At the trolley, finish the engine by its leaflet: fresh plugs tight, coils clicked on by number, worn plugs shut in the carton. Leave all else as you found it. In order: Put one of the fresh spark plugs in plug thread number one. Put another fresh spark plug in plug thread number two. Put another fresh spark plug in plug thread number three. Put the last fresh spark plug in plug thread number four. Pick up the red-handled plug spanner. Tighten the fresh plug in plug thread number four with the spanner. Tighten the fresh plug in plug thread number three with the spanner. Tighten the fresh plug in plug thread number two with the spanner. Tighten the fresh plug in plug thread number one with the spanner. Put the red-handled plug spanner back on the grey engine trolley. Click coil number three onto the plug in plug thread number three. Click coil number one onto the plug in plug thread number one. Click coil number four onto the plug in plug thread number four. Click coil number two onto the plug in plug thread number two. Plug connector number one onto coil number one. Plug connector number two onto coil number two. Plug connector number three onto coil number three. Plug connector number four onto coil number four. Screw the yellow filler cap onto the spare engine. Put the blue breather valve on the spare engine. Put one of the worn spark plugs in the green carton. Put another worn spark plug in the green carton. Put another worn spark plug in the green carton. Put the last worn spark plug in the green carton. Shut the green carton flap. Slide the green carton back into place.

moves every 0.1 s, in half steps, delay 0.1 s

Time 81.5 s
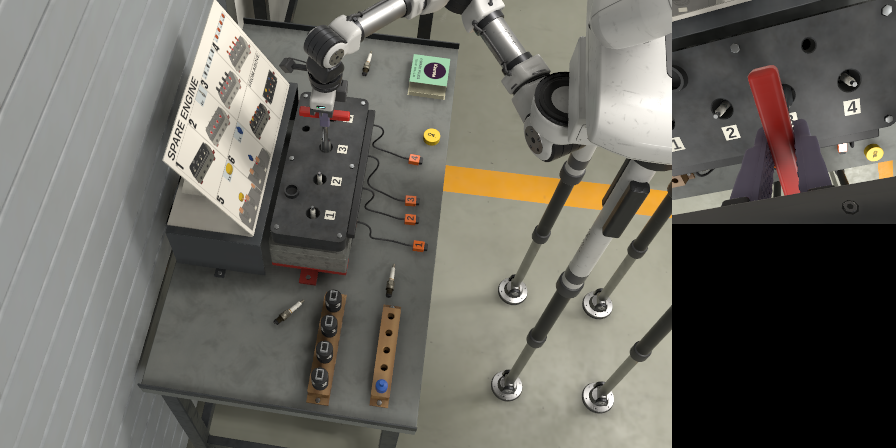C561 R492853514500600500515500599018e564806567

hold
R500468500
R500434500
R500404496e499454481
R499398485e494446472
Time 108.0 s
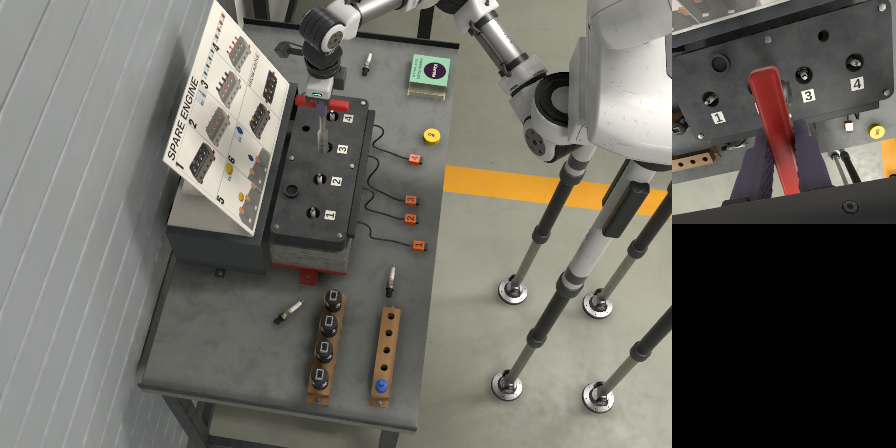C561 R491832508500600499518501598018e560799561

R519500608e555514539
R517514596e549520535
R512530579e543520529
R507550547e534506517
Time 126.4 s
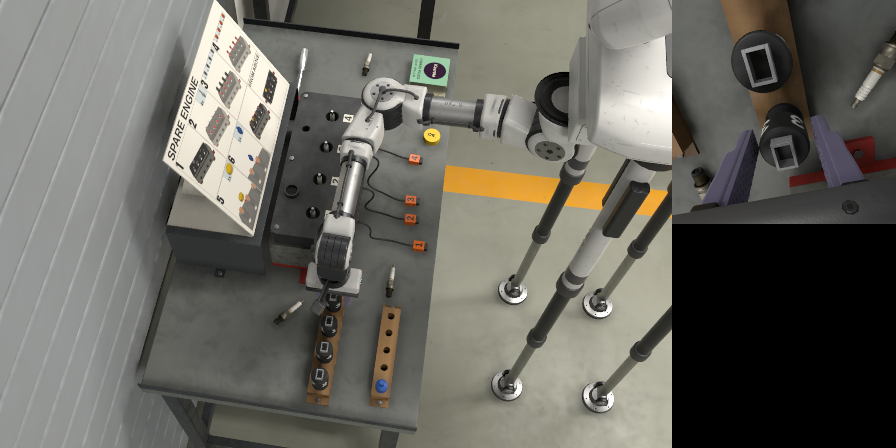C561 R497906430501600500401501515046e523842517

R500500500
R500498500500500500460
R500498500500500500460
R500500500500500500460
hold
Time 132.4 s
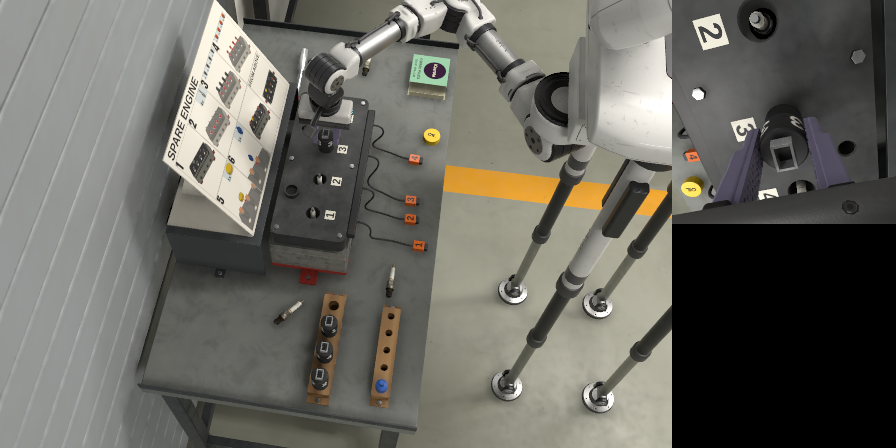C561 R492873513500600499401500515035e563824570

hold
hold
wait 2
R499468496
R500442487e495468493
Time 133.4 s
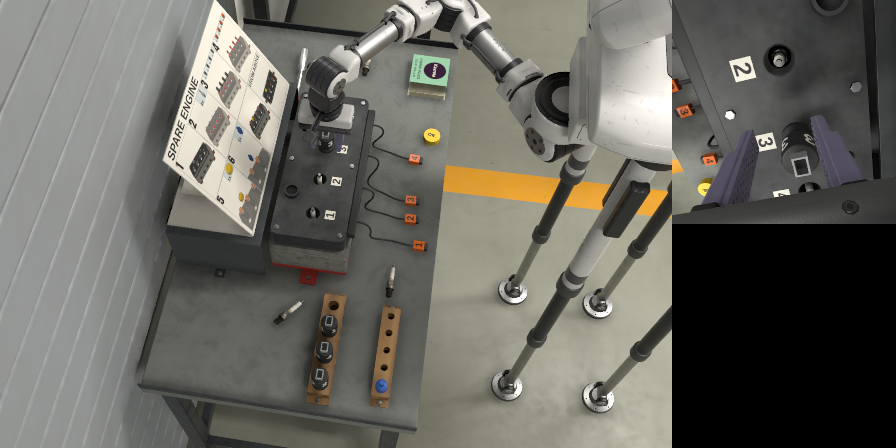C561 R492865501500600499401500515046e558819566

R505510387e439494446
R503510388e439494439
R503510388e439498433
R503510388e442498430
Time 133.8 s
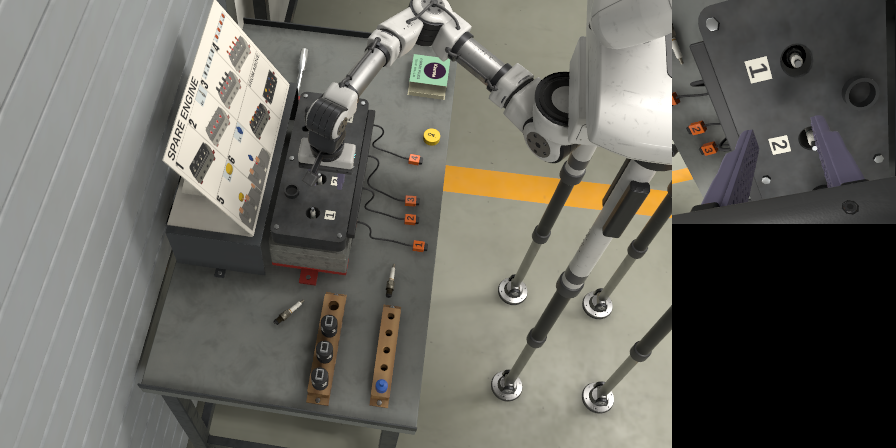C561 R493867478500600500401500515046e545818555

R503510388e445498427
R503508388e447500421
R503510388e452498417
R501510389e455502412
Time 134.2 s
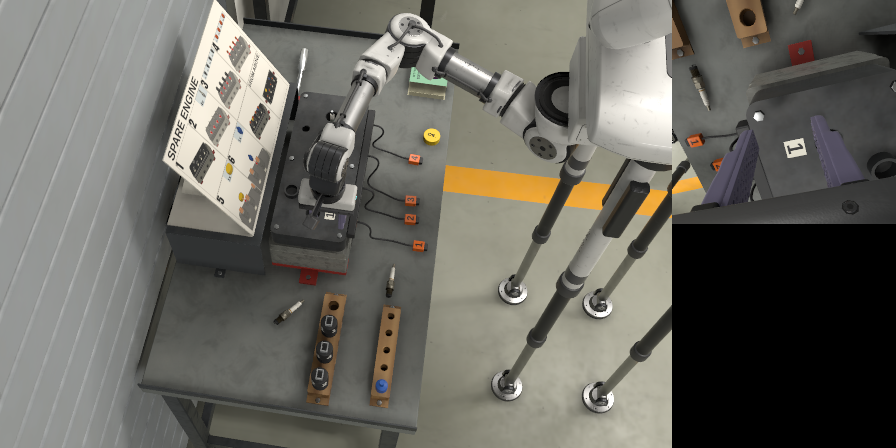C561 R494869455500600500401500515046e533817539

R501510389e460500408
R503510388e465500406
R505520392e470508407
R502534397e475516409
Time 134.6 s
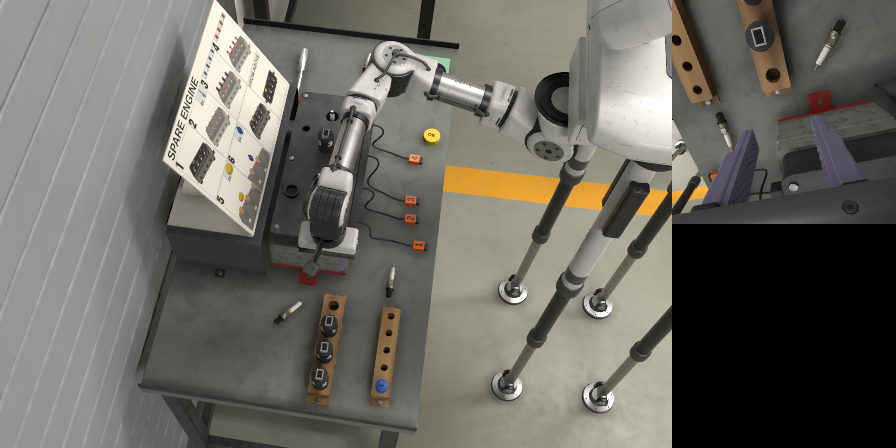C561 R494871432500600500401500515046e525817520

R501560416e480530424
R500582438e485544444
R500586466e491544471
R501576485e495538487
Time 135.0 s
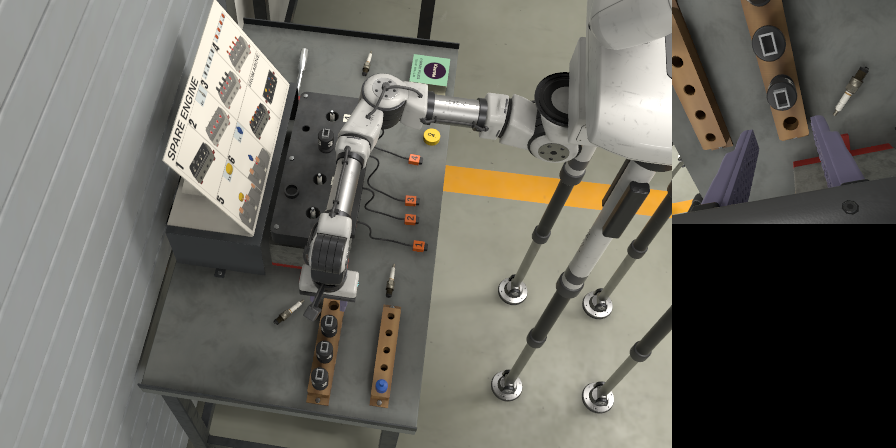C561 R495885416500600500401500515046e520823504

R500546496
hold
hold
hold
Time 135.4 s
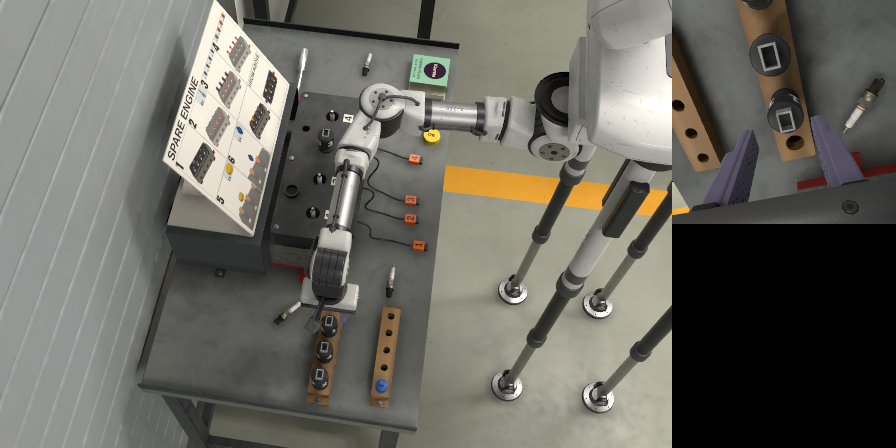C561 R495893415500600500401500515046e520828502

R499516503499500498500
R499536503
R498548501
R498548501
R498546501e499516496
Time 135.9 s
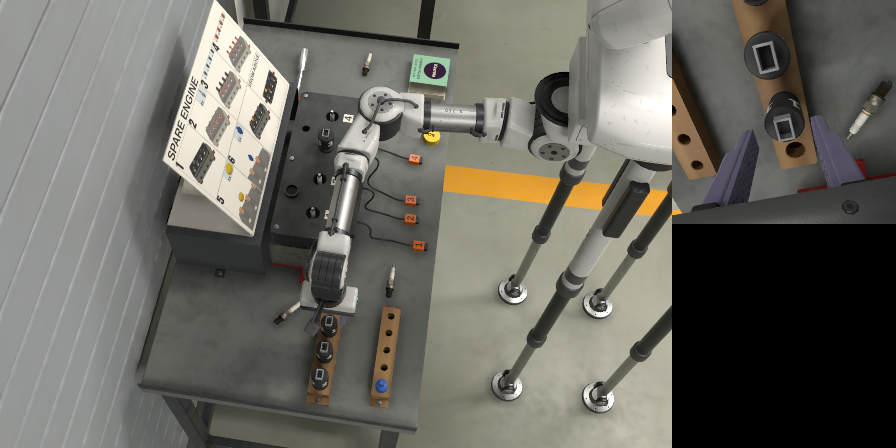C561 R495899415501600500401501515046e520832502

R500540500
R500524500
R500508500
hold
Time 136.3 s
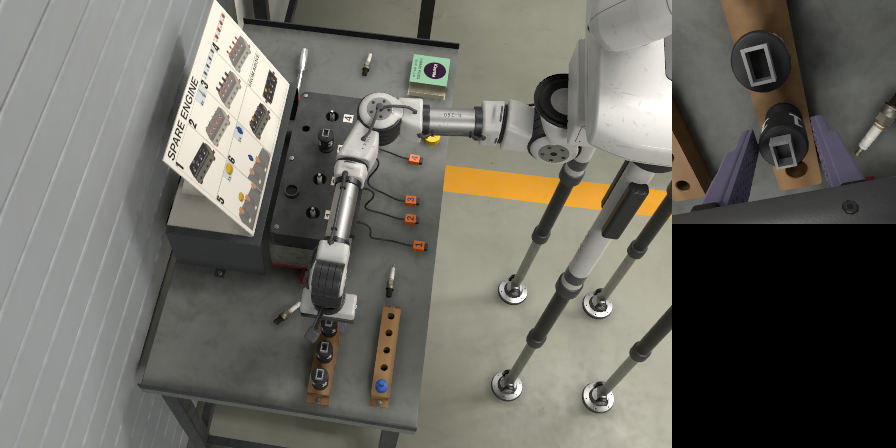C561 R495906415501600500401501515046e520835502

hold
R500500500502500499460
R500500500502500499460
R500500500500500500460
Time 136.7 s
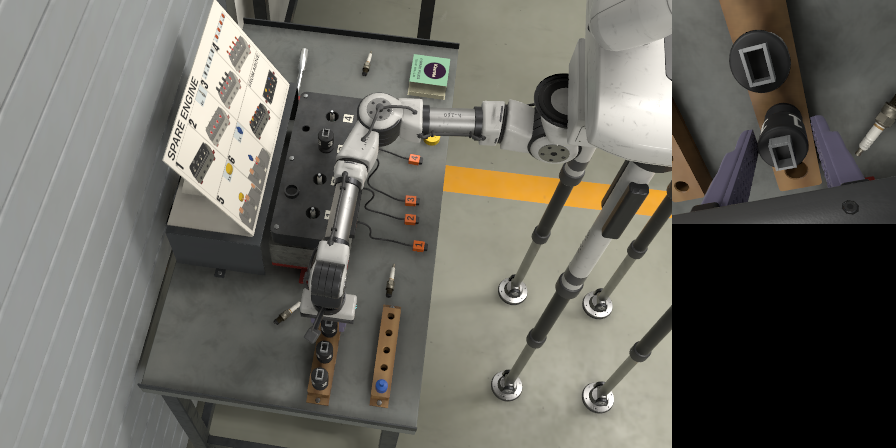C561 R495907415501600500401501515046e520835501

hold
R500500500500500500461
hold
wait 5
R500470500
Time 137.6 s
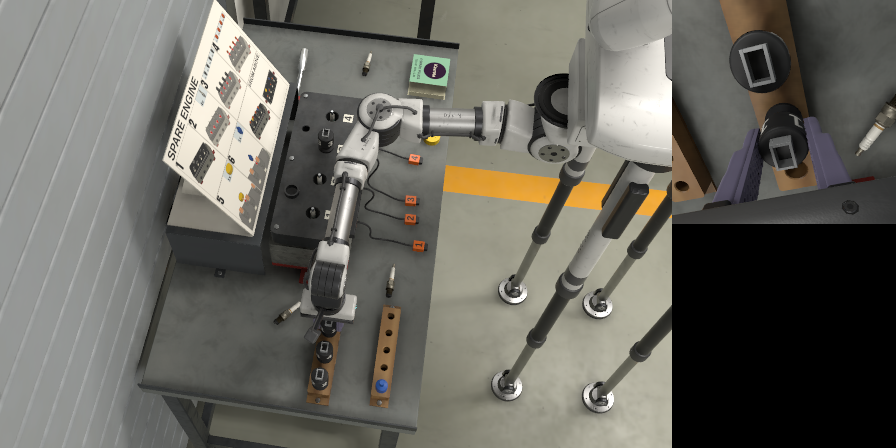C561 R495907415501600500401501515035e520835501

R501438502
R500410504e502456512
R498400511e504444511
R494402530e508446527
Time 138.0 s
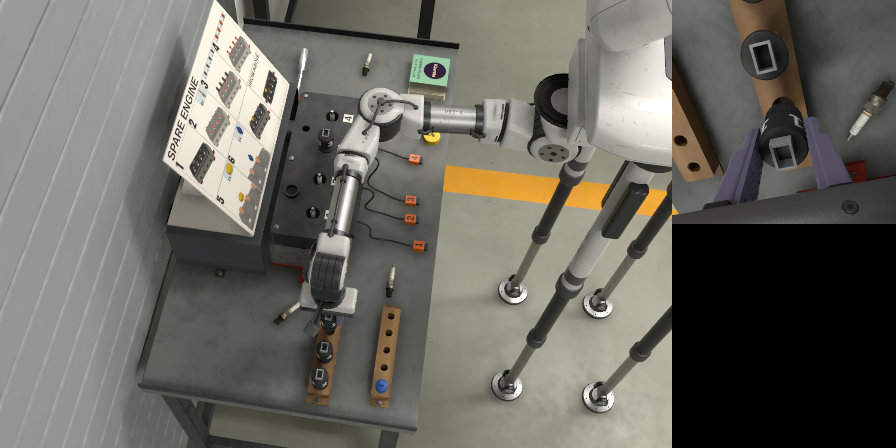C561 R495896416501600500401501515035e520830502

R492412552e512460549
R487426573e516466565
R486438584e519470570
R485448591e525472574
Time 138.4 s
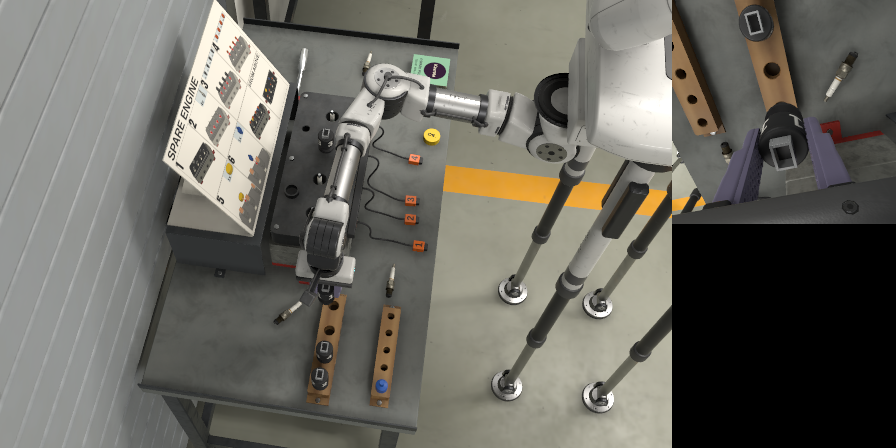C561 R493878425501600500401501515035e522821511

R485448591e526478569
R485448591e530476568
R485448591e530480564
R484448594500502500500e534480562
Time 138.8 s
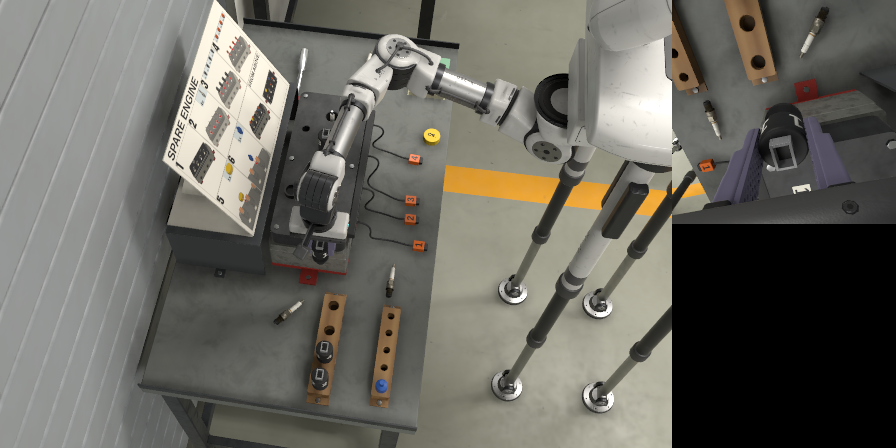C561 R490867444501600500401501515035e527816526

R485450593e535482560
R485454593e535482555
R487466586e533486548
R490504555
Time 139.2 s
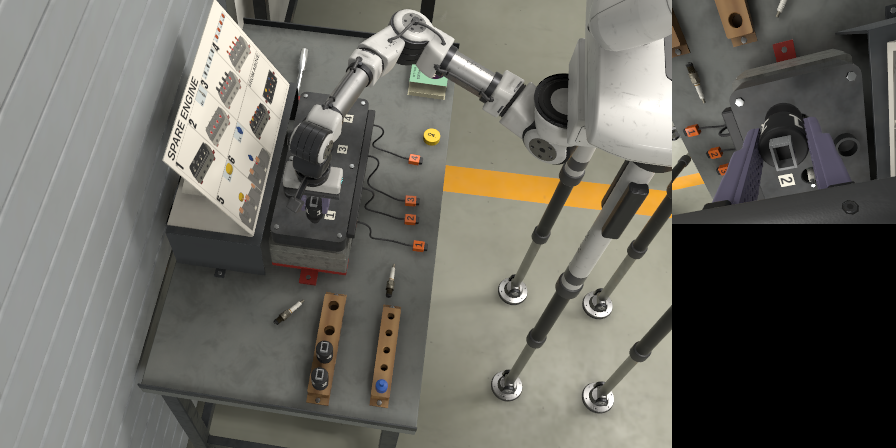C561 R486857463501600499401501516035e535812538

R496540523
R499540503
hold
hold
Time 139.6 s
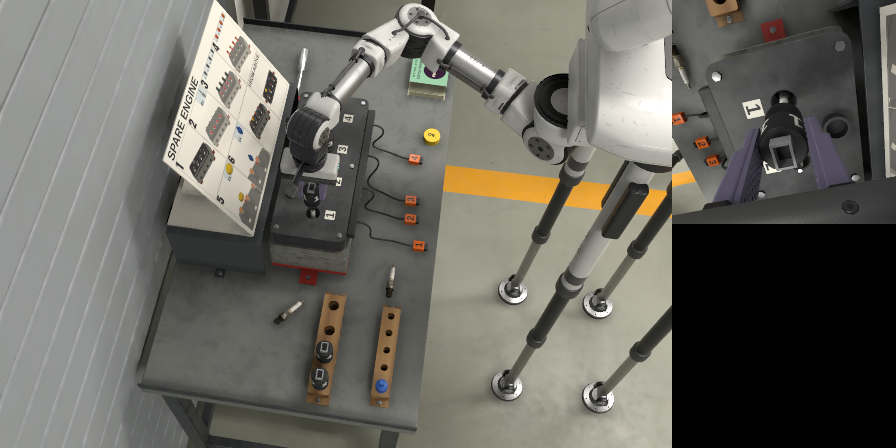C561 R485861470501600500401501516035e537815543

hold
R500520500
R500540500
R502552499e497522503
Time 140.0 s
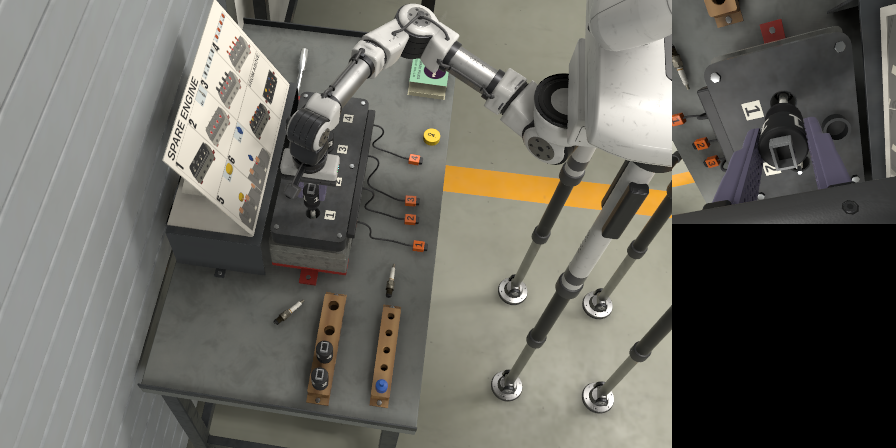C561 R485862470501600499401501516035e537816543

R501548497e500518504
R501540497e499516503
R502532499e499516503
R502526499
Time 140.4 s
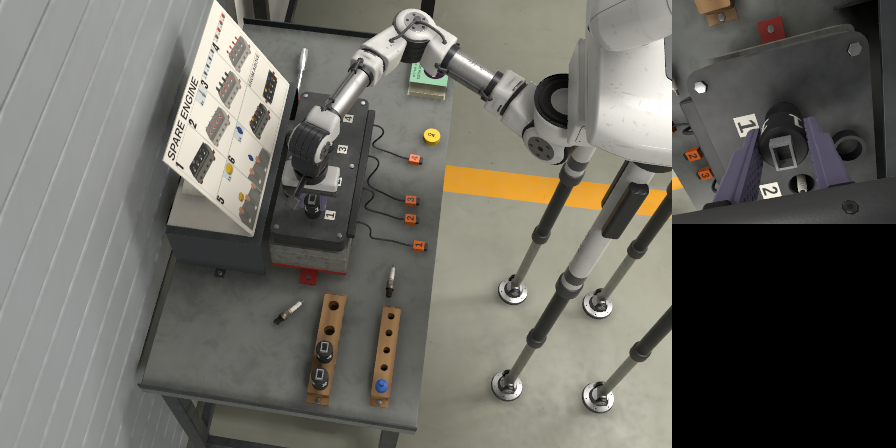C561 R485872470501600500401501516035e537820544

R501526497
R501528497
hold
hold
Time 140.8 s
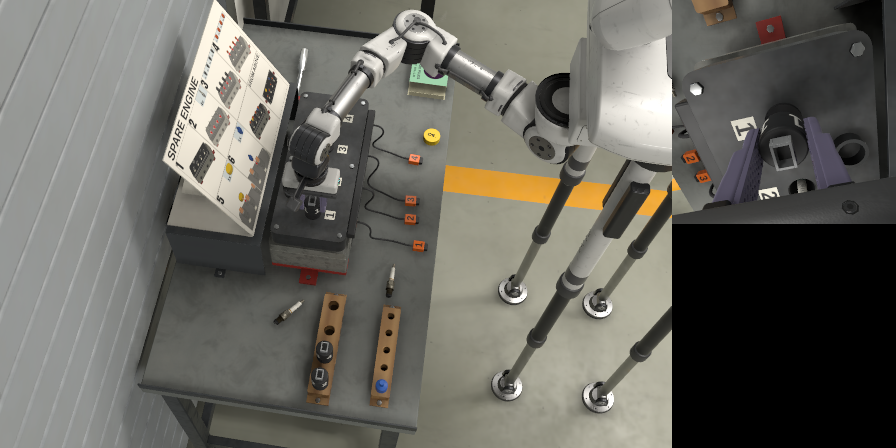C561 R485873470501600500401501516035e536821544

R501512497
R501498497
R501496497
R501494497
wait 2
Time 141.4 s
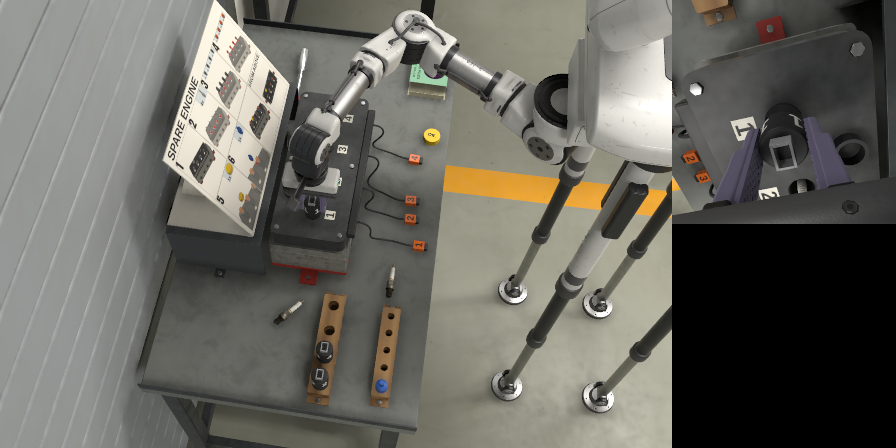C561 R485873470501600500401501516035e537821545

R501498497499500498511
R501500497
hold
hold
hold
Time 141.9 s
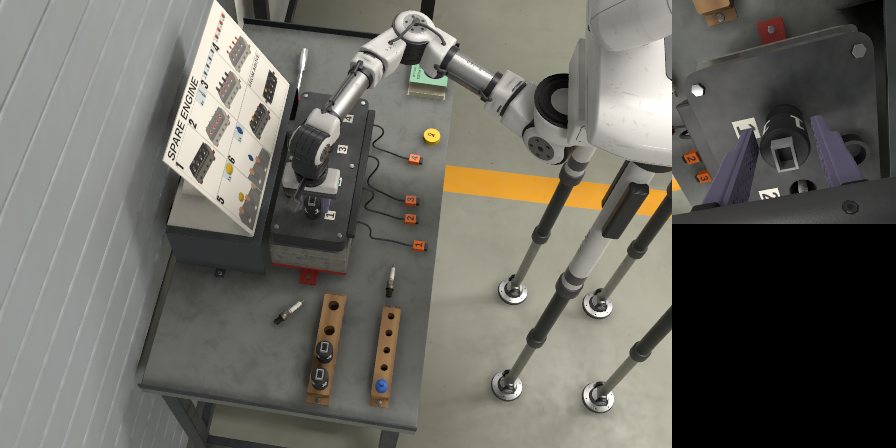C561 R485873470501600500401501516046e536821544

hold
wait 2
R500470500e504480500
R500442496e502466493
R503434473e491464476
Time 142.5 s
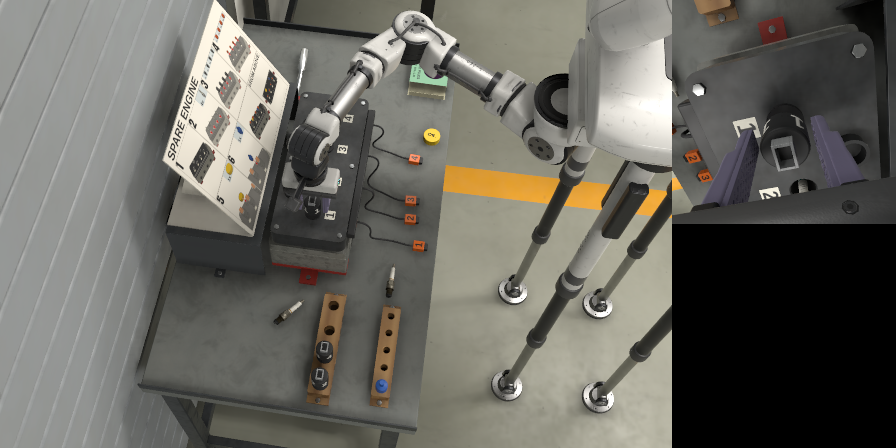C561 R486872470502600499401502516046e537820544

R506454447e482474462
R507490421e469492445
R509522409e464506439
R511538402e462516433
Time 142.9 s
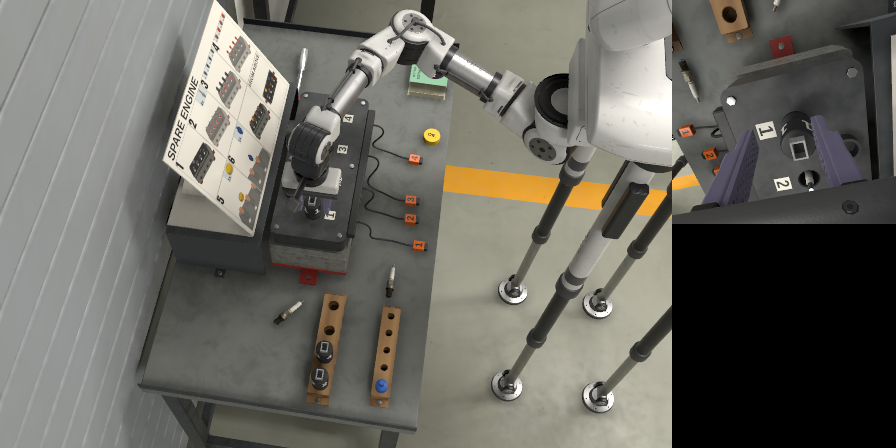C561 R486862461502600499401502516046e533815537

R510540400e465514430
R510542400e469514428
R510542400e471516423
R510540400498498501500e474518420
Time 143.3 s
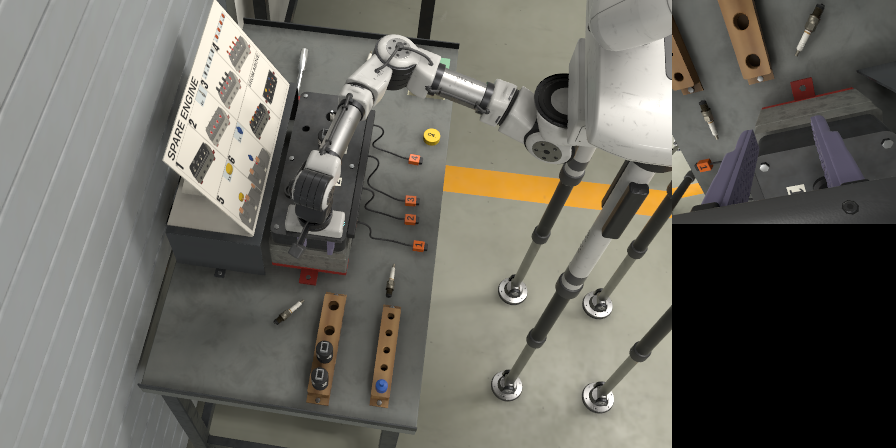C561 R489870440502600500401502516046e526817522

R510540400
R510540400
R511540402
R509542403e491520412
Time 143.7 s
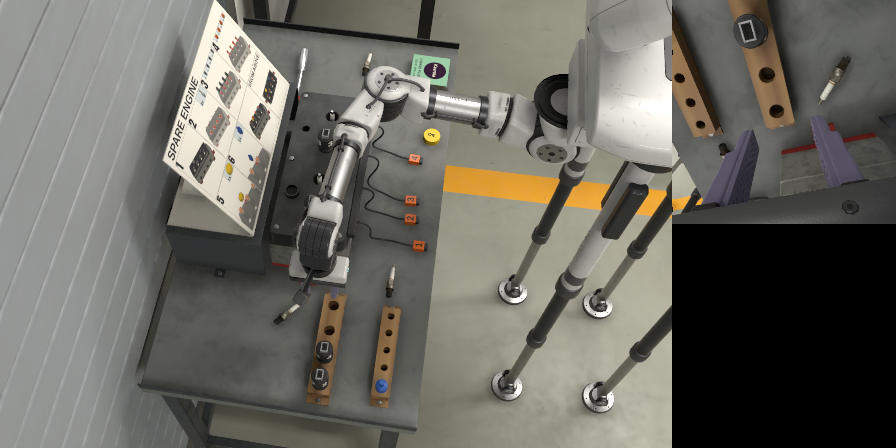C561 R491879420502600500401502515046e521822505

R509546409e495518412
R507552433
R504554464
R500536487
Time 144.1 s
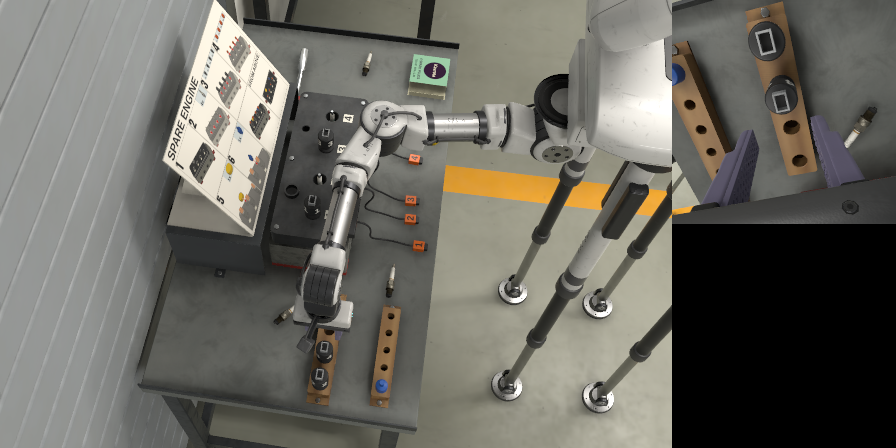C561 R493888402502600500401502515046e520827488

hold
R500500500
hold
R500504500
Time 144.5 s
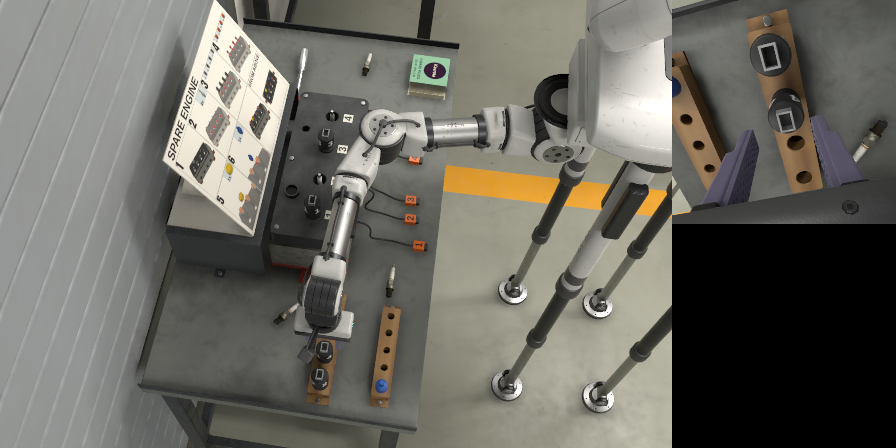C561 R493893400502600500401502515046e520829487

R500518500501500502500
R500534500
R498544501
R499548503
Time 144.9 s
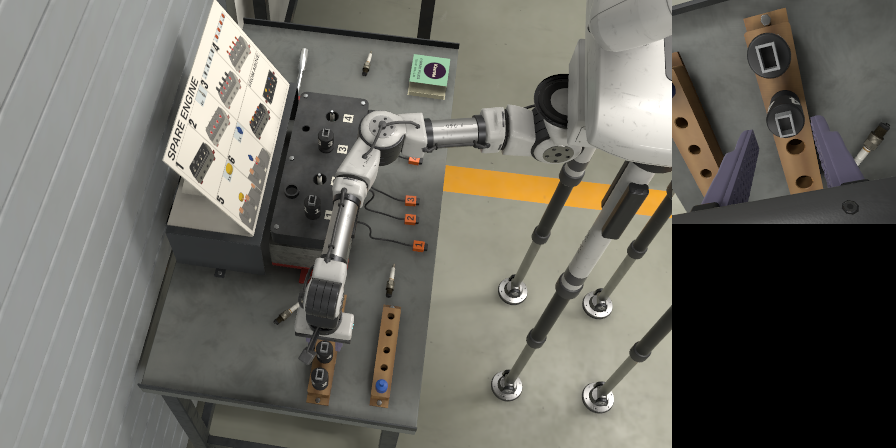C561 R493896400501600500401501515046e519831486

R501546502e500516500
R500540500501500502500
R498524501
hold
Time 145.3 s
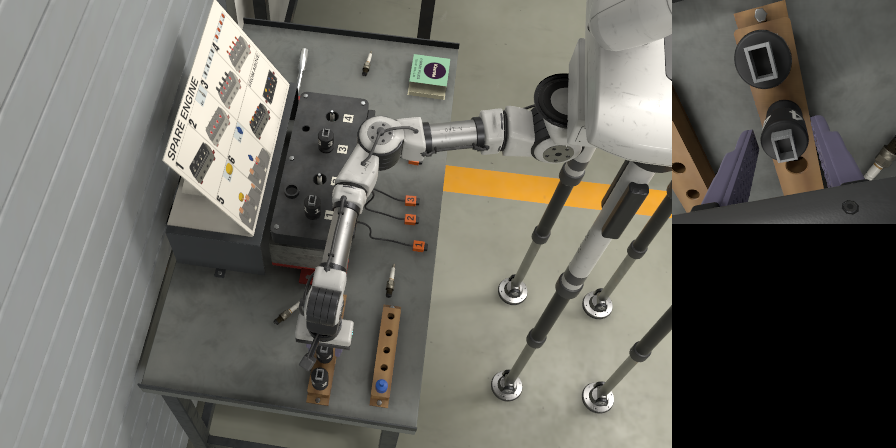C561 R493906401500600500401500515046e519835486

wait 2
R500500500500500500460
R500500500500500500460
R500500500500500500460
hold
